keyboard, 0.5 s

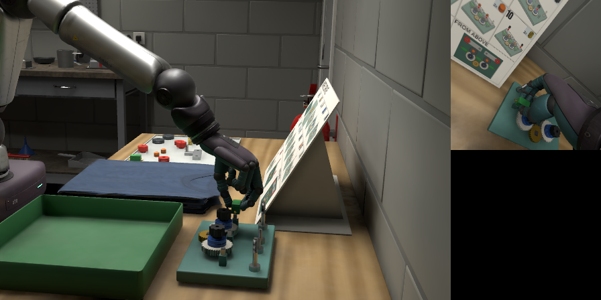R 26 334 967, 0 100 0, 99 0 -14, 12, tips 14 34 124, 24 61 125, 6 61 125, -10 42 56, -22 42 51. Base. Camera 412, 0 24 97, 100 -2 0

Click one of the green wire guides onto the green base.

> a1 f2 w1 i1 e1 l1 x12
